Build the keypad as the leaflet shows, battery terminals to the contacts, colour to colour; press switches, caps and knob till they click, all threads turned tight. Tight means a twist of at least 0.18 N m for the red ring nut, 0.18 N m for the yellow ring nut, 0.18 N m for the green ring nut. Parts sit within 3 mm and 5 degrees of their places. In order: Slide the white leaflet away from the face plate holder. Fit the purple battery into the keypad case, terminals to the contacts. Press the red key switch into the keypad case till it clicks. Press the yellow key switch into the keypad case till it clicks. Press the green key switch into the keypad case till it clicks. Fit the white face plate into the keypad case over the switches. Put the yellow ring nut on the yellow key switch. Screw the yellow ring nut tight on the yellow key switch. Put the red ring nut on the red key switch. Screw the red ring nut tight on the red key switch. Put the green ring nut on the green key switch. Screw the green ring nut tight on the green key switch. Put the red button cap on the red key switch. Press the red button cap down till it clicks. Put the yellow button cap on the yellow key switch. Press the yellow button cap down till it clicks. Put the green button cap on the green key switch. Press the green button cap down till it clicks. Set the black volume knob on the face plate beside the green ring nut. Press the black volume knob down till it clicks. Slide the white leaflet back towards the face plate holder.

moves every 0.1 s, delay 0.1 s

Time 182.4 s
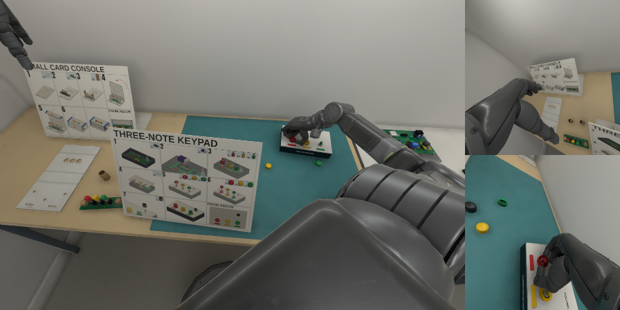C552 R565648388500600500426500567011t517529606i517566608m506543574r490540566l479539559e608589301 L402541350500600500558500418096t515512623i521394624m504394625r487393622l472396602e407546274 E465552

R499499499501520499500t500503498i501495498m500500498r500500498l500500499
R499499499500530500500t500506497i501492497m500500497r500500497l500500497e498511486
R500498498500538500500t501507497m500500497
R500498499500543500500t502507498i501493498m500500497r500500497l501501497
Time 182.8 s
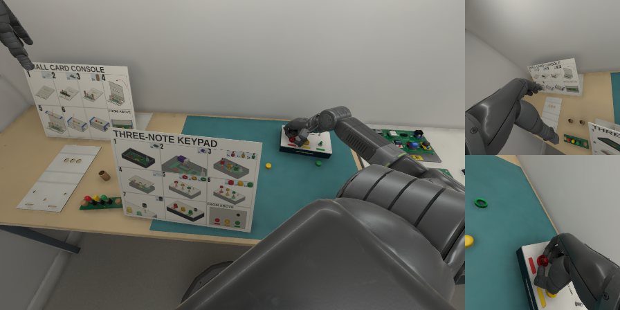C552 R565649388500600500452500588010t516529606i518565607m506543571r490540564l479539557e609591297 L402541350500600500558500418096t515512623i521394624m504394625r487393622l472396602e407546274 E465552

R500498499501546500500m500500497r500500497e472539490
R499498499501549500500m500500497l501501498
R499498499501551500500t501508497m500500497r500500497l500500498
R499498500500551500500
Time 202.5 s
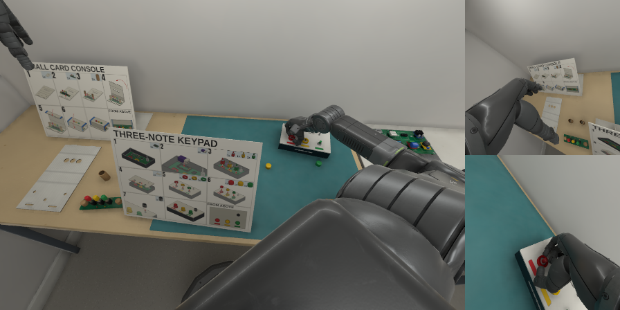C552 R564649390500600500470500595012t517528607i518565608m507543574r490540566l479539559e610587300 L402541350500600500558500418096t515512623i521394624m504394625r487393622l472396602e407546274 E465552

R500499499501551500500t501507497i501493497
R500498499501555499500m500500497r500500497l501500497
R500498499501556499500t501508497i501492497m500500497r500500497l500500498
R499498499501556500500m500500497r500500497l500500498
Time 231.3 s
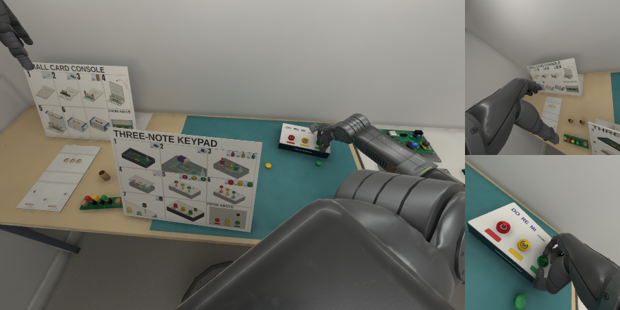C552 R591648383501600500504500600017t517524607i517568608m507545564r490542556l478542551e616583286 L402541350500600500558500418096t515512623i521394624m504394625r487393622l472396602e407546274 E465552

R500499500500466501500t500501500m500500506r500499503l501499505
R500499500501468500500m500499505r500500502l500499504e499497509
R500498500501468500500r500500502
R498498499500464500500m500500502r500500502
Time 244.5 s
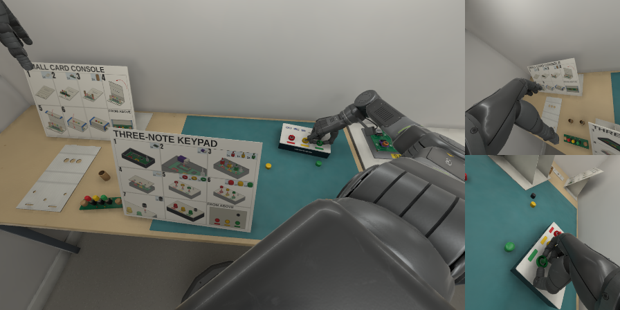C552 R591648384501600501401501511013t517526606i518564607m506544574r490540566l479539560e608579311 L402541350500600500558500418096t515512623i521394624m504394625r487393622l472396602e407546274 E465552

R500498498501543501500m500500497r500500497l501500497
R500498498501546500500t501508498i501493498m500500497r500500497l501501497
R500498498500544500500m500500497r500500497
R499498498500540500500m500500497r500500497l500500498
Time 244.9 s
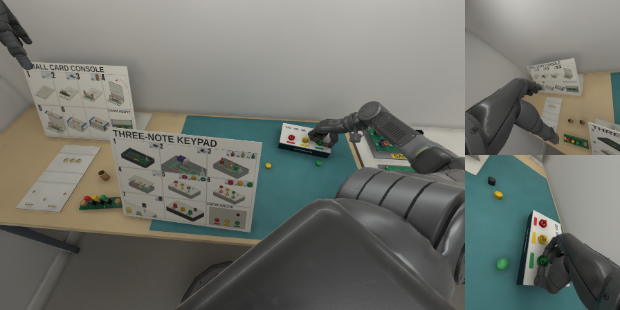C552 R591648384501600500424500565010t517529606i518564607m506544570r490540562l479539556e615580296 L402540350500600500558500418096t515512623i521394624m504394625r487393622l472396602e407546274 E465552

R499499498501535500500m500500497r500500497l500500498
R498499499501531500500
R498499499501531500500i501492496m500500497r500501498l500501498
R498499498501534500500
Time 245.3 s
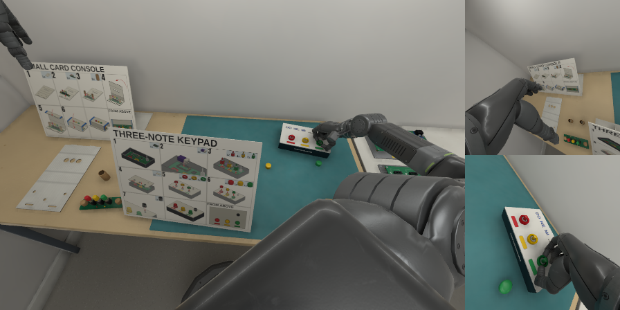C552 R591648383501600500462500592010t516529607i518564608m506544567r490540559l479540553e619577289 L402540350500600500558500418096t515512623i521394624m504394625r487393622l472396602e407546274 E465552

R499499498500541500500
R499499499500549500500t502506497m500501498r499501499l500501499
R499498499501554500500
R498498499501556499500
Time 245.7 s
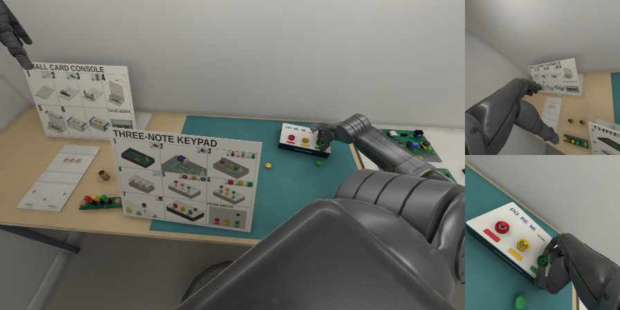C552 R591648383500600500514500599010t516529606i518564608m506544564r491541558l479540552e613590285 L402540350500600500558500418096t515512623i521394624m504394625r487393622l472396602e407546274 E465552

R498498499500555499500r500501499
R498498500500556500500e463523537
R498498500500549500500
R498498500500541499500
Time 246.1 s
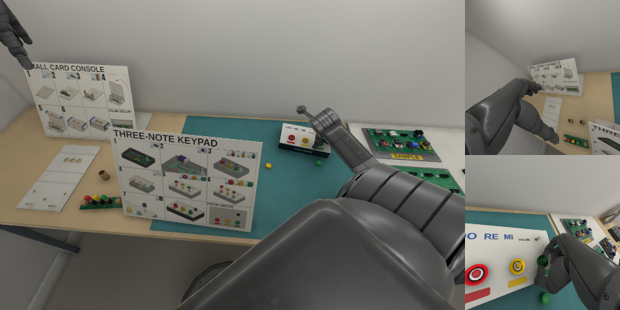C552 R591649383499600501586500551010t517529606i518564608m506545563r490542556l478541551e599604295 L402540350500600500558500418096t515512623i521394624m504394625r487393622l472396602e407546274 E465552

R498498500499526499500
hold
hold
R499498499500497500500t502506498i501493497e505496500
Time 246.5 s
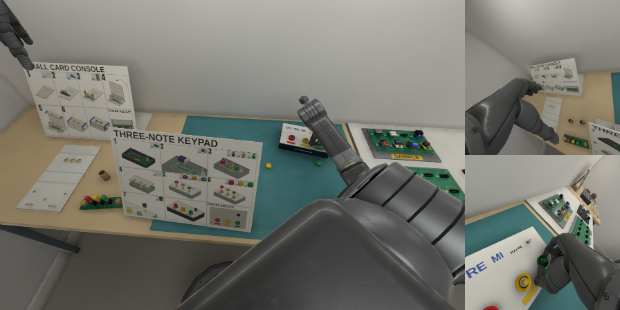C552 R591649382500600501599500514010t516529606i518564608m506545563r490542556l478541551e590608303 L402541350500600500558500418096t515512623i521394624m504394625r487393622l472396602e407546274 E465552

R500498500500490500500t501503499i501497499
R500498500500472500500t499500500i500500501
R500498501500455499500t499499500i500501500
R500499501500447499500t500498500i500501500
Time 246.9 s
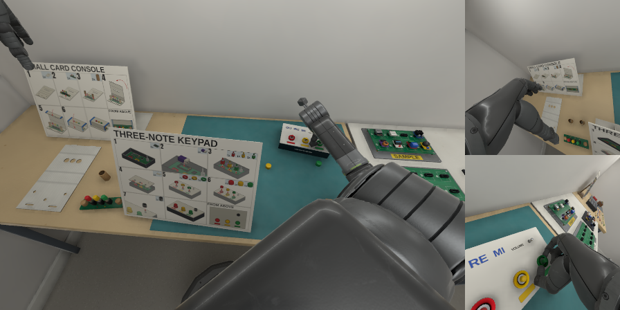C552 R591649382500600501595500532011t517529607i518565608m506545563r490542556l478541551e595606299 L402541350500600500558500418096t515512623i521394624m504394625r487393622l472396602e407546274 E465552

R501499500499445500500t500497500i500502499e539469470
R500499499499445500500t499497500
R500499500500446500500t499498499i500502500
R500499500501450500500e527457495
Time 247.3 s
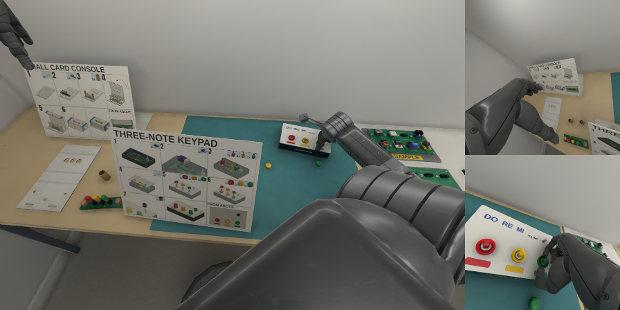C552 R591649383500600500545500589016t516526607i517567607m506545563r490542556l478541551e610594288 L402541351500600500558500418096t515512623i521394624m504394625r487393622l472396602e407546274 E465552

R500499500501455500500t500501500
R499499500500460500500t500501500
R499499500500466500500i499501500
R500499500500470500500e501487513
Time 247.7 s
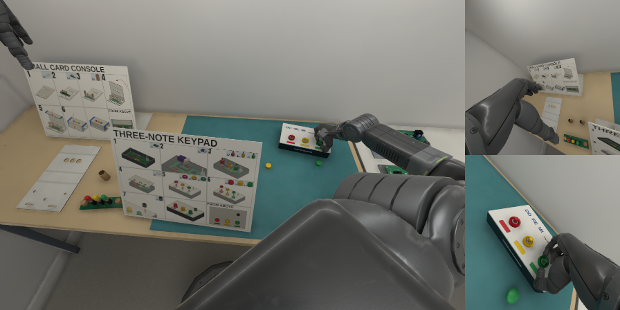C552 R591648383501600500480500598016t516525606i517568607m506545563r490542556l478541551e619575289 L402540350500600500558500418096t515512623i521394624m504394625r487393622l472396602e407546274 E465552

R500499500500471500500e494512506
R499498500500468500500e488527506
R498499499500462500500i500500501e485526514
R497499499500457500500m500500501r500500501l500500501
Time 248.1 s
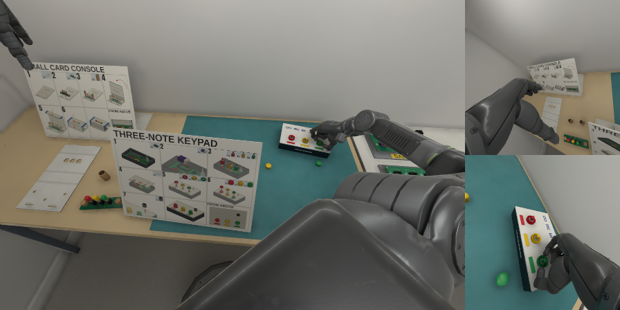C552 R591648384501600500440500580016t516526606i517569607m506545563r490542556l478541551e618577293 L402541350500600500558500418096t515512623i521394624m504394625r487393622l472396602e407546274 E465552

R497499499500453500500m500499503r500499502
R498499499500453500500l500499501
R499499499500458500500l500499501
R499498499500464499500
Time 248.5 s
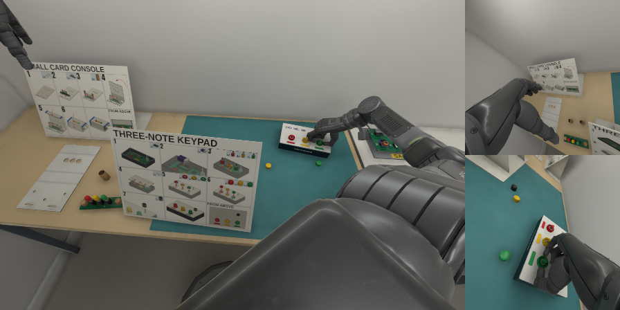C552 R591648384500600501404500528015t516526606i517567607m506544565r490542558l478541552e610580306 L402540350499600500558500418096t515512623i521394624m504394625r487393622l472396602e407546274 E465552

R499498498500478499500
hold
R500499498500498499500
hold
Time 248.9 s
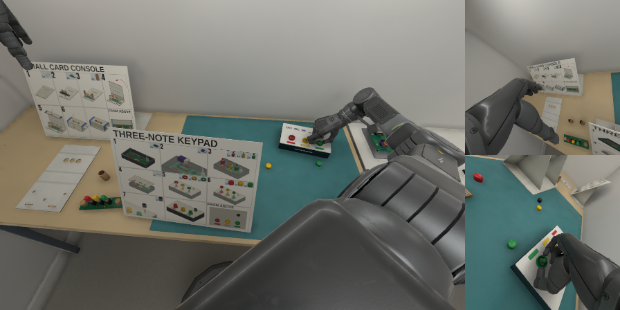C552 R591648384500600501400500494016t516526606i517568608m506544565r490541558l478540553e605580315 L402541350500600500558500418096t515512623i521394624m504394625r487393622l472396602e407546274 E465552

Ri500500499
Rt501502500i500497499m500500509r500499508l501499507
R499499498500501500500t502505500i501495500
R499499498500503500500
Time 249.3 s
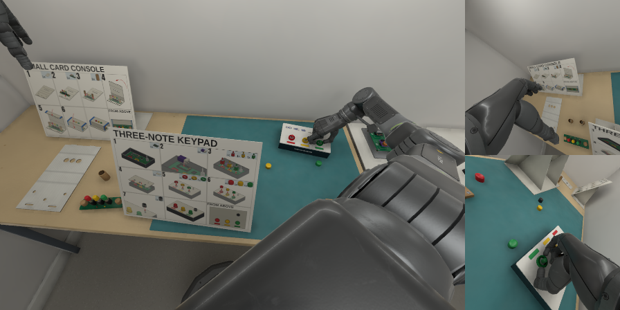C552 R591648384501600501400501493015t516526606i517568607m506543568r490541560l478540554e604580316 L402541350500600500558500418096t515512623i521394624m504394625r487393622l472396602e407546274 E465552

R499498498500505500500t501499500i501495500
R499499498500509500500t501501499i500498499
R500499498500520500500t501505498i500496498m500500497r500500497l500500498
R500499498501532500500t501509497i501495497
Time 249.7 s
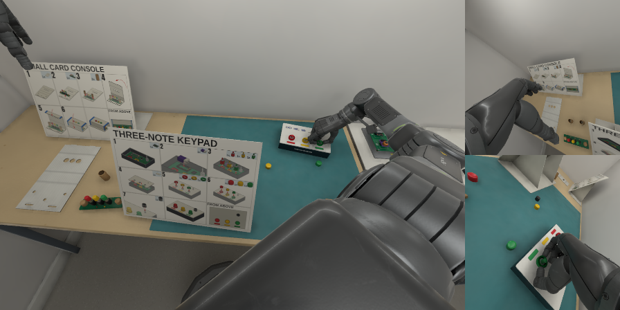C552 R590648384500600500400500499013t517526607i518564608m506544574r490540566l479539560e606580314 L402541350500600500558500418096t515512623i521394624m504394625r487393622l472396602e407546274 E465552

R500499498501539500500m500500497r500500497l501500497
R500499498501544500500t501509497i501493497m500500497r500500497
R500499498500548500500m500500497r500500497l501501498
R500499498501545500500t502508497m500500497r500500497l501500498e515489471
